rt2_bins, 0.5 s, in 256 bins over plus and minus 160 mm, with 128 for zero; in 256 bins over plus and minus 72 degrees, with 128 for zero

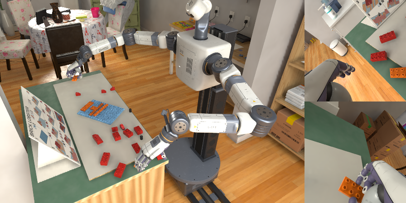R 666 -572 57, 0 0 -100, 89 -45 0, 15, tips 17 25 107, 17 67 107, 7 43 66, -9 40 59, -21 40 53. L 565 394 128, 0 0 -100, -98 17 0, 96, tips 15 12 123, 21 -106 124, 4 -106 125, -13 -107 122, -28 -104 102. Base. Camera 856 959 888, -38 -72 -58, -88 47 -1

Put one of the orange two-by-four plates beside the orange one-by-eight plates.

0 128 128 146 128 128 128 253 128 128 128 128 128 128 128 129 127 127 129 128 128 129 127 128 128 128 128 128 128 0 128 128 128 128 128 128 128 128 128 128 128 128 128 128 128 128 128 128
